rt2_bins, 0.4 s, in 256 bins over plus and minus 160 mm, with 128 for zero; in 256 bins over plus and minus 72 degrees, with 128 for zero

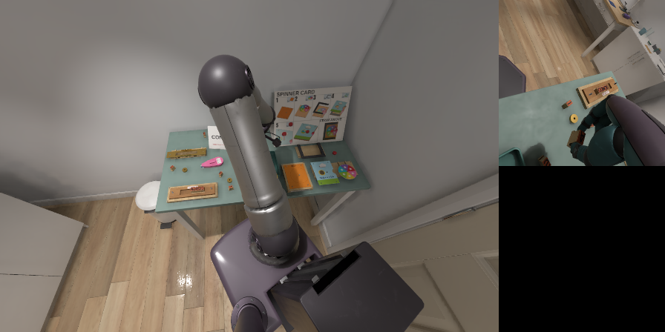R 405 -124 140, 10 -10 -99, -11 99 -11, 6, tips 15 33 124, 15 63 125, 7 45 62, -10 43 56, -22 42 51. Base. Head -32 56. Camera 2 115 794, 47 -30 -83, -53 -85 0

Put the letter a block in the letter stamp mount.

0 147 220 125 125 128 170 255 128 128 128 128 128 128 128 128 128 128 128 128 128 128 128 128 128 128 128 128
